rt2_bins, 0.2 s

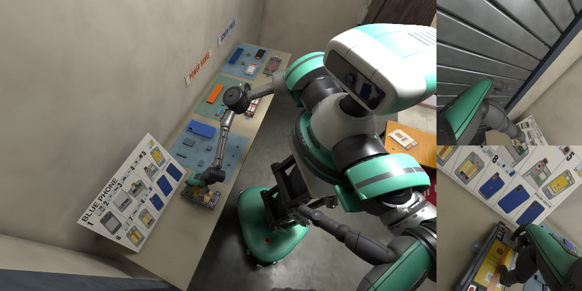R 478 -58 36, -5 5 -100, 82 -56 -7, 39, tips 15 9 116, 15 84 114, 6 43 74, -10 41 66, -21 39 60. L 330 321 687, 73 -55 -40, -61 -79 -4, 96, tips 15 12 123, 21 -106 124, 4 -106 125, -13 -107 122, -28 -104 102. Base. Camera 431 342 1000, -8 -55 -83, -98 17 -2

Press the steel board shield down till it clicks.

0 127 127 122 128 128 128 148 128 128 128 128 128 128 128 128 128 128 128 128 128 128 128 128 128 128 128 128 128 0 128 128 128 128 128 128 128 128 128 128 128 128 128 128 128 128 128 128
